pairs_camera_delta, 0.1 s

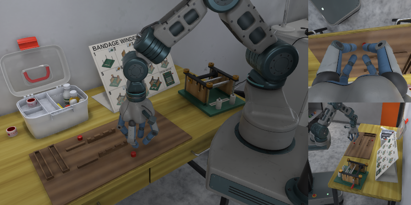R -53 120 856, 0 85 53, -97 -14 22, 30, tips 0 -25 157, 25 0 157, 0 25 157, -25 0 157. Base. Camera 624, 0 -85 -52

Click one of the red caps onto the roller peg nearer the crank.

position x=-14 y=+18 z=-3 rotation rx=-0.6 ry=+0.3 rz=+0.5 grip=-1 thumb thumb_x=+0 thumb_y=+1 thumb_z=+0 index index_x=+0 index_y=+0 index_z=+0 middle middle_x=+0 middle_y=-1 middle_z=+0 ring ring_x=+0 ring_y=+0 ring_z=+0 | base forward=+0 left=+0 turn_left=+0.0
